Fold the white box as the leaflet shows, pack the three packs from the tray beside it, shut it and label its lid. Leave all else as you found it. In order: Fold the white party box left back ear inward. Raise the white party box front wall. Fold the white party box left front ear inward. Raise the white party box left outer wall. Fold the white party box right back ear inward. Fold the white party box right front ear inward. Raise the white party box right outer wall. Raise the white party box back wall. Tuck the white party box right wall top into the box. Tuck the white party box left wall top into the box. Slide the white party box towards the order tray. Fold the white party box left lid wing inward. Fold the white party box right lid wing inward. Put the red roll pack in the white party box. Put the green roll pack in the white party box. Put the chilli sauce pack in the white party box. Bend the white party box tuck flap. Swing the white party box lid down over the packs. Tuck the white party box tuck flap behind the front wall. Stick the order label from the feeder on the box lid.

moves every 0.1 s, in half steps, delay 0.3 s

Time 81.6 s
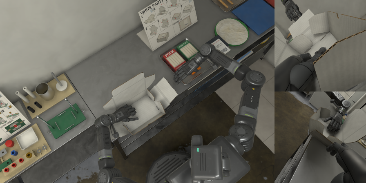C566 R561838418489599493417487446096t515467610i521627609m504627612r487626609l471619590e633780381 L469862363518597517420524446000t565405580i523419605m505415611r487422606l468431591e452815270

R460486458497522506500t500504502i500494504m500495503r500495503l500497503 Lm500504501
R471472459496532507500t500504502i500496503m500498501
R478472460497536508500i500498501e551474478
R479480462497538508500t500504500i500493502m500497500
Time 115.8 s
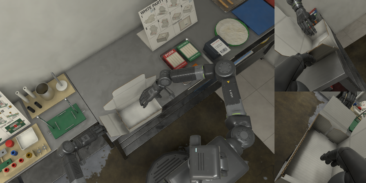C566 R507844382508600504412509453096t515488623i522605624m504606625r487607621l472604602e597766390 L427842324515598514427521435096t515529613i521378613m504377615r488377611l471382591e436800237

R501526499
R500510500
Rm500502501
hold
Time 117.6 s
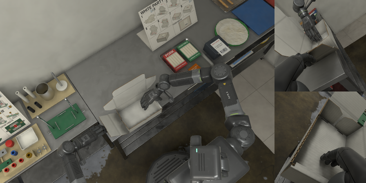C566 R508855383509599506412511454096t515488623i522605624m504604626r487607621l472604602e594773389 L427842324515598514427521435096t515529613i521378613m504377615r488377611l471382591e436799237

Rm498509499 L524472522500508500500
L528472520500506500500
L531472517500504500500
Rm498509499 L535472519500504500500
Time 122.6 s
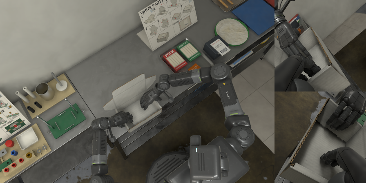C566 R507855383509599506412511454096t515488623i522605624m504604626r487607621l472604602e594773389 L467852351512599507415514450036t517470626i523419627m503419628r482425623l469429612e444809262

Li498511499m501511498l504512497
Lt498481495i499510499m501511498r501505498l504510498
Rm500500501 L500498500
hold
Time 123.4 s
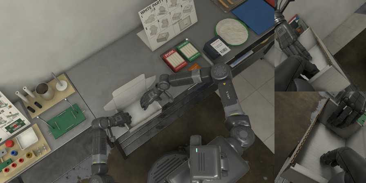C566 R508855383509599506412511454096t515488623i522605624m504605626r487607621l472604602e594773389 L467852351512599507414514451020t518470627i522434627m503436627r484437620l469441612e444809262

L493502496504498496500t503457482i498522492m501511495r503500501
Rm499500500 L493504496503500494500t503456479i498524490m501513494r501504499l501504499
L494506497503500494500t502458480l501504499
Lt503461481i499523491m500512495r500504499l501505499
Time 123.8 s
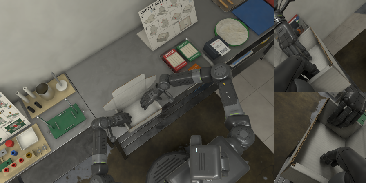C566 R508855383509599506412511454096t515488623i522605624m504605626r487607621l472604602e594773389 L467852351513599508415515450019t518470626i522436627m504436627r487436621l471441610e444810261

Rm500501501 L500502500503500497500t503464482l501505499
Lt503468484i499517494
Rm500503501 L504500501m500506497r500501500
Rm500504500 Li497517493l500503499
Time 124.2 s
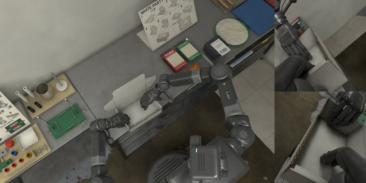C566 R508855383509599506412511454096t515488623i522605624m503604625r487607621l472604602e594773389 L465853350515598509415518451003t517461624i521442625m505442624r488440620l471442609e444810261

Lt503467483r500501500
hold
Rm501504500
Rm501505500 L503500503
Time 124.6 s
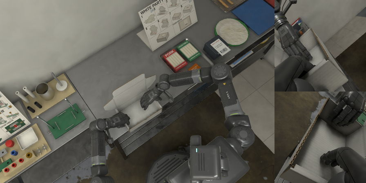C566 R508855383509599506412511454096t515488623i522605624m504604625r487607621l472604602e594773389 L465853350516598509415519451003t517461624i521442625m504442624r488441620l470443610e444810261

Lr500502500
hold
Rm501505500 Lt502472487i500513495m500502499r500499500l498501500
Rm501506501 Lt496500500m500493499r501493499l495489501
Lt495500501r501491500l494488501
Lt494499501i500513495m500487504r501486503l495487501
Rm500506500 Lt495494499m500486504r500486503l496487500
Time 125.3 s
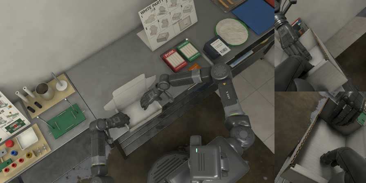C566 R508855384509599506412511454096t515488623i522605624m504605625r487607621l472604602e594773389 L465853350516598509415519451005t517461624i520442625m503441624r488440620l468440610e444810261

Lt497488496m500486503r500486502l497487499
Rm500505499 Lt498484493i500510495m500485502r500485501l498486498
Lt497486494i499511495m500485502r500485500l499486497
Lt497485493m500485501r499485499l500486496
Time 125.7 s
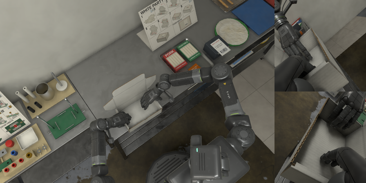C566 R508855384509599506412511454096t515488623i522605624m504606626r487607621l472604602e594773389 L466853350516598510415519451015t513466627i521446624m503426627r488425623l462424611e445810261

Lt497482492i499512495m500485499r499485498l499487495
Lt498479492m499484499r499485497l498488494
hold
hold
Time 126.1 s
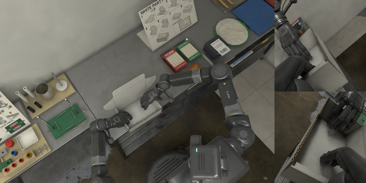C566 R508855384509599506412511454096t515488623i522605624m504606625r487607621l472604602e594773389 L466853350516598510415519451024t513465625i521445624m503408629r488406623l461407607e445810261

L501496499487502496500
L503496497476504493500
L504496499470504490500
L504494499470504490500
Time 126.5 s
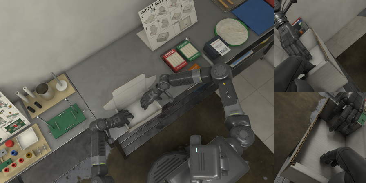C566 R508855384509599506412511454096t515488623i522605624m504606625r487607621l472604602e594773389 L466853350516598509415519450030t513464624i523445624m503394628r487394620l459397602e445811261

L504494499469502488500t498492498m500489496r499487495l501498499e506478550
Rm498505499 L503496497470502490500t500486496
L503498497473504490500t502481494m500490496r500489496
L503502497479504493500t503479494m500491496l500499500
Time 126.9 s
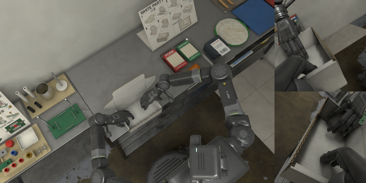C566 R508855384509599506412511454096t515488623i522605624m505606625r487607621l472604602e594773389 L466853349524596488415514449030t512464624i523444625m502394628r487393620l459397602e446808269

Rm498503501 L501508499487502496500t504478493
L501516499t504478493l499498499
Rm498502501 L503524497
Rm499501501 L503532497
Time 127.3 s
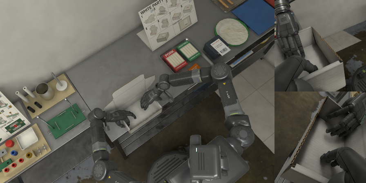C566 R508855383509599506412511454096t515488623i522605624m504609624r487607621l472604602e594773389 L467853348529591472415511448037t512464625i523444625m502380623r487380615l460394601e448805278

L501536496
Rm500500501 L503538494
hold
Rm501499500
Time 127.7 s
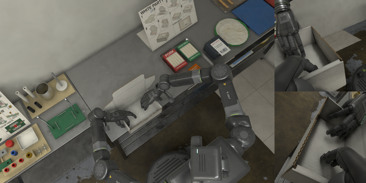C566 R508855383509599506412511454096t515488623i522605624m503608625r487607621l472604602e594773389 L466854349528592473415511448038t514463625i523444625m502377621r487379615l459393600e449805279

L503534494
Rm501499500
Rm501498501
hold
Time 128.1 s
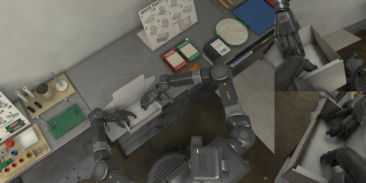C566 R508855383509599506412511454096t515488623i522605624m503608625r487607621l472604602e593773389 L466855349527593474415511449038t515463625i523444625m502377621r487379615l459393600e449805279

Rm501497501 L503534494
L503536494
Rm501496501 L503538494
Rm502496502 L503540494
hold
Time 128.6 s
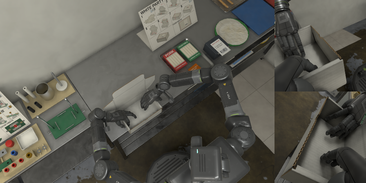C566 R508855383509599506412511454096t515488623i522605624m503608625r487607621l472604602e593773389 L466855349527593474415511449038t516463625i523444625m502377621r487379615l459393600e449805279

Rm502495502 L503540494
Lt497497499l500499499
Lt497497498
Rm502495501 Lt496498499i498512495
Rm502494501
